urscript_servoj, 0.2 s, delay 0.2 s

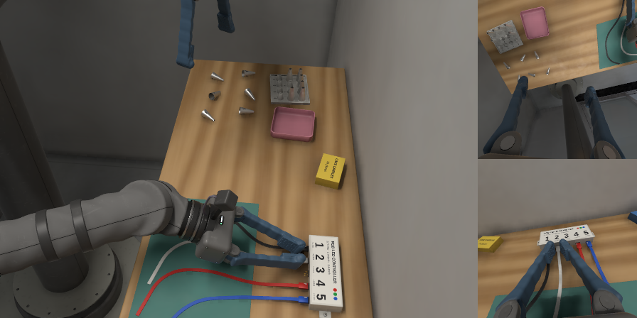R joints 10 35 -25 97 160 39 40, 665 -329 25, 93 -2 -37, -2 -100 0, 10. L joints 96 15 -91 95 131 -109 88, 491 -16 223, 0 0 -100, -45 -89 0, 124. Camera 595 -772 683, -4 71 -71, 100 6 1
servoj([0.1755, 0.6114, -0.4282, 1.6853, 2.7984, 0.6792, 0.7043]) # right
rq_move(234) # right
servoj([1.6705, 0.2612, -1.5937, 1.6507, 2.2787, -1.9043, 1.5381]) # left
rq_move(0) # left

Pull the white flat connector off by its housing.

servoj([0.1962, 0.6208, -0.4573, 1.6585, 2.7855, 0.6662, 0.7444]) # right
